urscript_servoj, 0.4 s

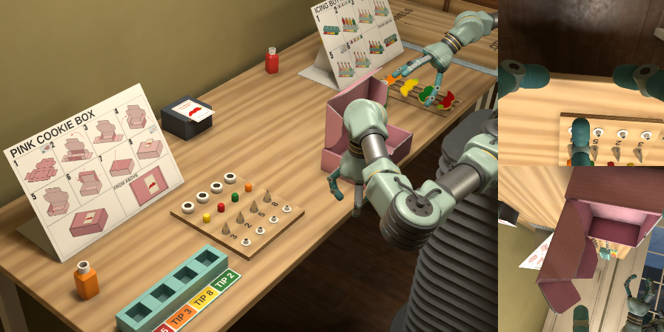R joints 102 68 -103 130 -94 40 83, 442 -145 172, 33 71 -62, -85 50 12, 142, tips 0 -81 147, 70 40 147, -70 40 147. L joints 92 91 -77 135 -123 126 127, 279 410 140, 0 0 -100, -59 81 0, 59, tips 0 38 139, 32 -19 139, -32 -19 139. Torso joints 307. Base. Camera -294 1496 1123, 52 -62 -59, -77 -64 1
servoj([1.7822, 1.1815, -1.7945, 2.2743, -1.6386, 0.6980, 1.4538]) # right
rq_move(0) # right
set_thumb([0.000, -0.081, 0.147]) # right
set_index([0.070, 0.040, 0.147]) # right
set_middle([-0.070, 0.040, 0.147]) # right
servoj([1.6082, 1.5834, -1.3377, 2.3571, -2.1509, 2.1959, 2.2139]) # left
rq_move(149) # left
set_thumb([0.000, 0.038, 0.139]) # left
set_index([0.032, -0.019, 0.139]) # left
set_middle([-0.032, -0.019, 0.139]) # left
set_torso([0.307])
set_base([0.000, 0.000, 0.0000])

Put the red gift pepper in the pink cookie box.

servoj([1.9261, 1.1948, -1.8453, 2.4055, -2.0563, 1.1357, 2.0421]) # right
rq_move(49) # right
set_thumb([0.000, -0.066, 0.146]) # right
set_index([0.054, 0.031, 0.146]) # right
set_middle([-0.054, 0.031, 0.146]) # right
set_thumb([0.000, 0.037, 0.139]) # left
set_index([0.032, -0.018, 0.139]) # left
set_middle([-0.033, -0.019, 0.139]) # left
set_base([0.000, 0.000, -0.0001])
